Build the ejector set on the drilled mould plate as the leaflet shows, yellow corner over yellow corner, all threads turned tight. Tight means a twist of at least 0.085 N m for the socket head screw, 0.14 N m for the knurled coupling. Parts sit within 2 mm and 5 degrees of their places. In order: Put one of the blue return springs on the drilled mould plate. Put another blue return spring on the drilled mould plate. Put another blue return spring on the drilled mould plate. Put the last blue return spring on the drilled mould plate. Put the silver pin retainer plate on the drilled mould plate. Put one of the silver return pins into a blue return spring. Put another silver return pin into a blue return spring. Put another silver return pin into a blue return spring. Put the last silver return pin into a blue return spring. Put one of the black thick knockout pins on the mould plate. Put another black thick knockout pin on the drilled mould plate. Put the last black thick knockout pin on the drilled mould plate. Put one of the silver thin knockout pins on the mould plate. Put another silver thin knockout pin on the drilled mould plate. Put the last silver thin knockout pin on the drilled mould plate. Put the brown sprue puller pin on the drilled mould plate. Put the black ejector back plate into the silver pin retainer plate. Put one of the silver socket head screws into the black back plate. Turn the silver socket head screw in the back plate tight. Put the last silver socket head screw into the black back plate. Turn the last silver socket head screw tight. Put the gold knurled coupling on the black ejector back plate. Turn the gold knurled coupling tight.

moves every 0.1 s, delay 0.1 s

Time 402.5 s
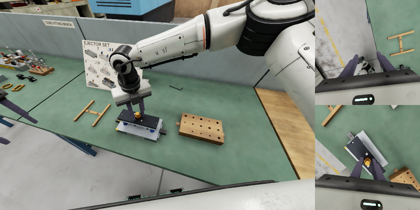C549 R477600321500600500578500562033e547510306 L381583295500600500540500592072e362534224 E493549

R500500499500444500500
R500500500500445500500e503508503
R500500500500445500500
R500500500500444500500
R500500500500444500500
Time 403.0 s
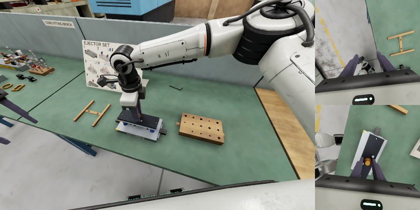C549 R477600321500600500483500599033e549515308 L381583295500600500540500592072e362534224 E493549

R500500500500445500500
R500500500500445500500e501504501
R500500500500444500500
R500500500500444500500
R500500501500445500500
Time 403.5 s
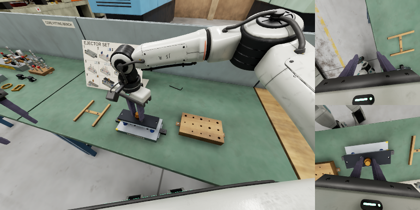C549 R477600321500600500406500533033e550519309 L381583295500600500540500592072e362534224 E493549

R500500500501444500500
R500500500501444500500
R500500500500444499500
R500500500500445499500
R499500499500448500467e501501500
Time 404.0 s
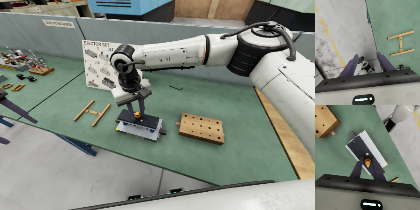C549 R477600321500600500425500434033e550523310 L381583295500600500540500592072e362534224 E493549

R500501500500468500500
R500500500500489500500
R500500500
hold
hold
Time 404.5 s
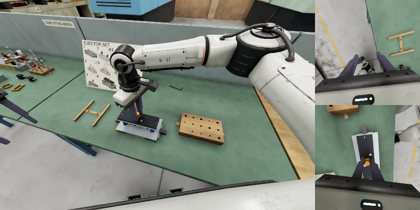C549 R477600321500600499447499415025e551523310 L381583295500600500540500592072e362534224 E493549

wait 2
R500500500500524500500
R500500500500549500500
R500500500500556500500
R500500500500556500500
R500500500500557500500
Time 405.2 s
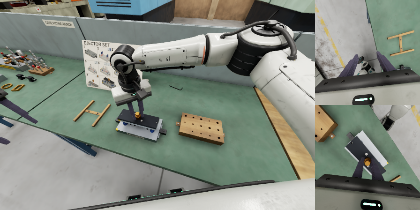C549 R477600321500600500402500478025e550521309 L381583295500600500540500592072e362534224 E493549

R500500500500557500500e499491498
R500500500500557500500
R500500500500557500500
R500500500500557500500
R500500500500557500500
